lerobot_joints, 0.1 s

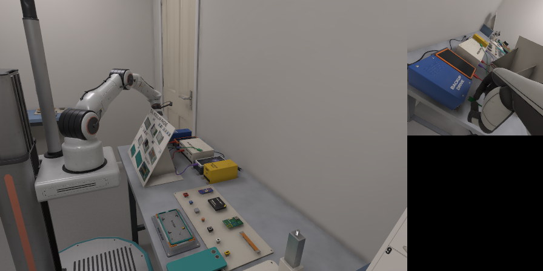R joints -51 60 57 -62 116 108, 529 410 34, 1 -4 -100, -1 -100 4, 0, tips 25 53 155, 26 81 156, 9 64 89, -15 61 79, -31 60 72. Torso joints 490. Base. Camera 96 -1029 590, 42 84 -33, 90 -44 4
{"j1.pos": -51.0, "j2.pos": 60.0, "j3.pos": 57.2, "j4.pos": -62.2, "j5.pos": 116.2, "j6.pos": 108.1, "grip.pos": 0, "thumb_x.pos": 25.0, "thumb_y.pos": 53.2, "thumb_z.pos": 154.7, "index_x.pos": 25.8, "index_y.pos": 80.8, "index_z.pos": 156.2, "middle_x.pos": 9.3, "middle_y.pos": 63.8, "middle_z.pos": 89.2, "ring_x.pos": -14.7, "ring_y.pos": 60.7, "ring_z.pos": 79.3, "little_x.pos": -31.2, "little_y.pos": 59.6, "little_z.pos": 72.4, "t1.pos": 489.6, "forward.pos": 0.0, "left.pos": 0.0, "turn_left.pos": 0.0}

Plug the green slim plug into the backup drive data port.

{"j1.pos": -51.0, "j2.pos": 59.8, "j3.pos": 57.3, "j4.pos": -61.8, "j5.pos": 115.6, "j6.pos": 108.4, "grip.pos": 0, "thumb_x.pos": 25.8, "thumb_y.pos": 64.1, "thumb_z.pos": 149.8, "index_x.pos": 27.8, "index_y.pos": 69.9, "index_z.pos": 150.5, "middle_x.pos": 9.4, "middle_y.pos": 63.9, "middle_z.pos": 89.1, "ring_x.pos": -14.2, "ring_y.pos": 60.4, "ring_z.pos": 79.3, "little_x.pos": -30.3, "little_y.pos": 58.8, "little_z.pos": 72.5, "t1.pos": 489.6, "forward.pos": 0.0, "left.pos": 0.0, "turn_left.pos": 0.0}
